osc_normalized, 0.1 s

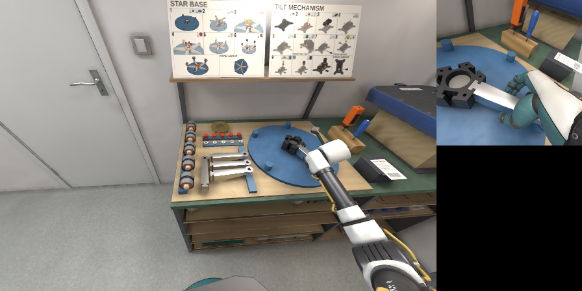R 530 -589 78, 41 7 -91, 22 -97 2, 41, tips 15 18 124, 24 75 125, 6 74 125, -10 40 61, -21 39 55. Base. Head -13 35. Camera 138 -25 608, 72 -18 -67, -22 -98 2

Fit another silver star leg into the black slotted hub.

[0.002, 0.006, 0.056, 0.000, 0.000, 0.000, 0.20, 0.000, 0.000, 0.000, 0.000, 0.000, 0.000, 0.000, 0.000, 0.000, 0.001, -0.001, 0.006, -0.002, -0.001, 0.009, 0.000, 0.000, 0.000, 0.000, 0.000]
